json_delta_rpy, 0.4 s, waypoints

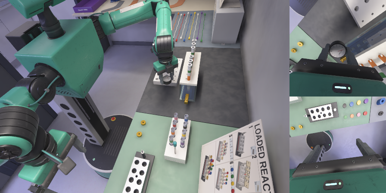R 381 -480 321, 0 0 -100, 0 -100 0, 110. L 523 78 155, 0 0 -100, 75 66 0, 48. Base. Camera 680 -546 748, -30 61 -74, 95 28 -15

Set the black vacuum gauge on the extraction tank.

{"right": {"position": {"x": -0.2, "y": 0.1, "z": 0.3}}, "left": {"position": {"x": 43.4, "y": -21.1, "z": 23.6}, "rotation": {"roll": -0.1, "pitch": -0.2, "yaw": 31.3}, "grip": 0.35}}
